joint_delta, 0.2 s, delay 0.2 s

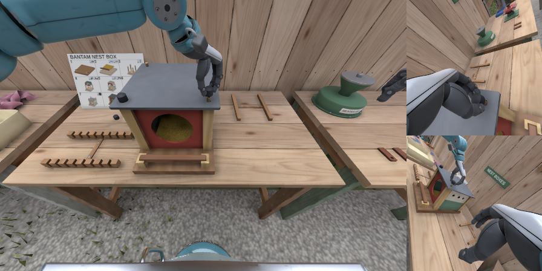R joints 69 113 -40 118 133 -58 -26, 356 -396 369, 21 15 -97, 79 55 26, 65, tips 15 7 124, 23 87 125, 6 87 125. L joints 119 20 -94 90 94 -62 31, 515 -15 320, -2 0 -100, -74 67 2, 21, tips 15 -29 124, 24 -65 125, 6 -64 125. Torso joints 328. Base. Head 0 48. Camera 140 0 532, 67 0 -74, 0 -100 0

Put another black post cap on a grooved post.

R500500500500500500500499t500500500i500500500m500500500 L493499496502491507504485t499490498i500504499m500504499
